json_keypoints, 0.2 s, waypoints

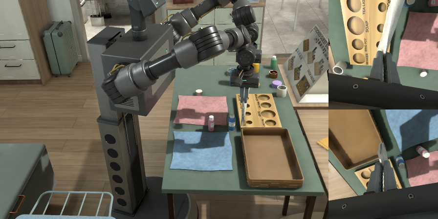R 494 25 237, 1 1 -100, -99 -12 -2, 4. L 469 240 237, 1 0 -100, -99 -12 -1, 4. Base. Camera 704 -1278 1081, -34 76 -56, 93 37 -6
{"right": {"points": [492.3, 24.8, 356.5, 506.2, 26.9, 236.7, 481.9, 24.0, 236.3]}, "left": {"points": [467.2, 240.4, 357.0, 456.7, 238.9, 236.9, 481.0, 241.9, 237.2]}, "base": [0.0, 0.0, 0.000]}

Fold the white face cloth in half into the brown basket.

{"right": {"points": [525.4, -2.1, 354.3, 540.4, -0.2, 234.7, 518.4, -3.7, 234.0]}, "left": {"points": [493.5, 211.7, 354.8, 487.3, 210.7, 234.5, 507.0, 213.9, 235.1]}, "base": [0.0, 0.0, 0.001]}
